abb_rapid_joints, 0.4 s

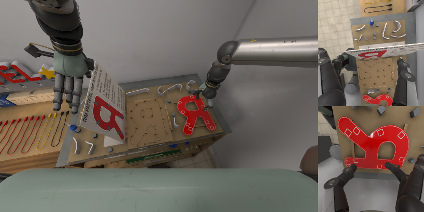R joints 113 43 -122 109 -69 10 134, 506 -251 157, 0 0 -100, 95 33 0, 68, tips 0 -44 145, 23 103 129, 0 41 147, -23 103 129. L joints 159 28 -137 125 -79 42 -21, 404 283 388, -3 34 -94, 100 1 -3, 126, tips 0 76 145, 23 -101 130, 0 -74 147, -23 -103 129. Torso joints 837. Base. Head 0 55. Camera 127 0 672, 57 0 -82, 0 -100 0
T_ROB_R: MoveAbsJ [112.7,43.2,-122.5,108.8,-69.5,10.2,133.7], vmax, fine, tool0;
T_ROB_R: g_MoveTo 68.0;
T_ROB_R: Set_thumb [0.0,-44.3,145.0];
T_ROB_R: Set_index [23.0,103.0,128.8];
T_ROB_R: Set_middle [0.0,41.4,146.5];
T_ROB_R: Set_ring [-23.0,103.0,128.8];
T_ROB_L: MoveAbsJ [159.1,27.7,-136.9,124.9,-78.8,41.5,-21.1], vmax, fine, tool0;
T_ROB_L: g_MoveTo 126.1;
T_ROB_L: Set_thumb [0.0,75.5,145.0];
T_ROB_L: Set_index [23.0,-101.3,130.4];
T_ROB_L: Set_middle [0.0,-73.9,146.6];
T_ROB_L: Set_ring [-23.0,-103.1,128.8];
Set_torso [836.6];
Set_base [0.0,0.0,0.0];
Set_head [0.0,55.0];

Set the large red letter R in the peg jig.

T_ROB_R: MoveAbsJ [109.3,42.8,-123.1,107.5,-67.4,7.6,133.1], vmax, fine, tool0;
T_ROB_R: g_MoveTo 68.5;
T_ROB_R: Set_thumb [0.0,-44.2,145.3];
T_ROB_R: Set_index [23.0,103.1,129.1];
T_ROB_R: Set_middle [0.0,41.8,146.5];
T_ROB_R: Set_ring [-23.0,103.1,129.1];
T_ROB_L: MoveAbsJ [159.0,27.7,-137.0,124.8,-78.8,41.5,-21.1], vmax, fine, tool0;
T_ROB_L: Set_thumb [0.0,75.7,144.9];
T_ROB_L: Set_index [23.0,-103.7,127.9];
T_ROB_L: Set_middle [0.0,-74.0,146.6];
T_ROB_L: Set_ring [-23.0,-102.3,129.1];
Set_base [0.2,0.1,0.0];
